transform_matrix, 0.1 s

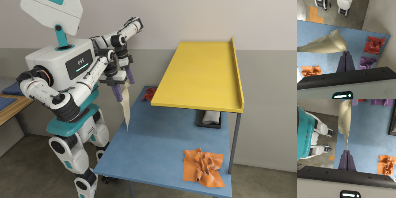R 351 -13 280, -1 19 -98, 99 10 1, 2. L 329 184 280, 13 13 -98, -39 92 7, 3. Base. Camera 887 -815 841, -36 77 -52, 92 37 -9
right matrix: -0.102 0.995 -0.009 0.351 0.976 0.102 0.194 -0.013 0.194 0.011 -0.981 0.280; gripper: 0.002
left matrix: -0.911 -0.391 0.134 0.329 -0.374 0.917 0.134 0.184 -0.176 0.072 -0.982 0.280; gripper: 0.003
base: 0.000 0.000 0.000

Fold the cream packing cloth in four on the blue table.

right matrix: -0.105 0.994 0.008 0.351 0.977 0.102 0.186 -0.013 0.184 0.028 -0.983 0.280; gripper: 0.000
left matrix: -0.955 -0.259 0.142 0.330 -0.248 0.965 0.089 0.184 -0.160 0.050 -0.986 0.280; gripper: 0.000
